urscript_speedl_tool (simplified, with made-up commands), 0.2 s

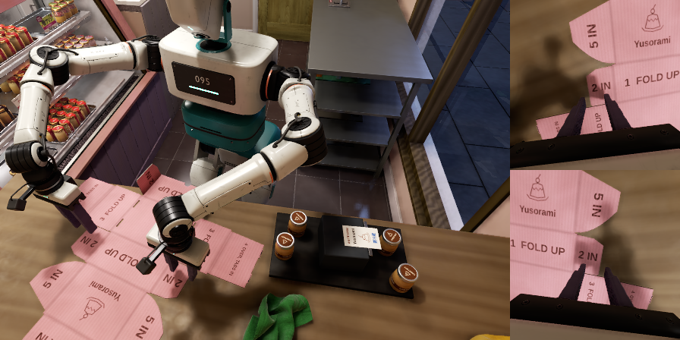R -470 731 472, 10 99 -3, -91 11 39, 44. L -172 732 341, -9 99 6, -91 -11 39, 44. Base. Camera 767, 1 73 69, 100 -1 0

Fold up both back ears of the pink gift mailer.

right: speedl(in_tool([0.003, -0.001, 0.005, 0.00, 0.00, 0.00]), a=5)
right: rq_move(166)
left: speedl(in_tool([0.000, 0.000, 0.000, 0.00, 0.00, 0.00]), a=5)
left: rq_move(168)
set_base([0.000, 0.000, 0.00])
